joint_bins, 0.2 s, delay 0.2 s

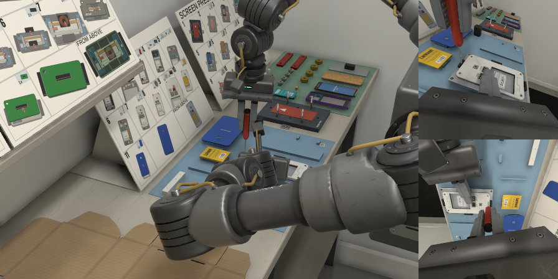R joints 116 26 -125 110 -61 14 -116, 500 -211 117, 0 0 -100, 96 29 0, 14. L joints 63 7 -99 98 -9 -23 -112, 439 -209 34, 19 -88 -43, -98 -21 0, 0. Torso joints 703. Base. Camera 17 1048 823, 36 -79 -49, -90 -43 4

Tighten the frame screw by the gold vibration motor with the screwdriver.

128 128 128 128 128 128 128 1 128 128 128 128 128 128 128 0 128 128 128 128
